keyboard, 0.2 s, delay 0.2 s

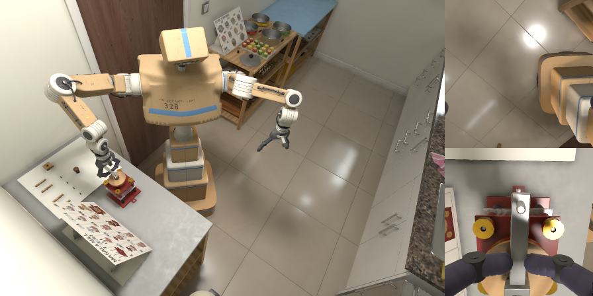R -442 1115 651, 0 100 0, 59 -1 81, 9, tips 0 -13 130, 0 12 131. L 354 951 741, 0 100 0, -98 0 -18, 126, tips 0 75 146, 0 -74 147. Base. Camera 1305, 8 79 60, 99 -10 0

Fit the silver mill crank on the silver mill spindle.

R> a1 f3 s1 q2 x9
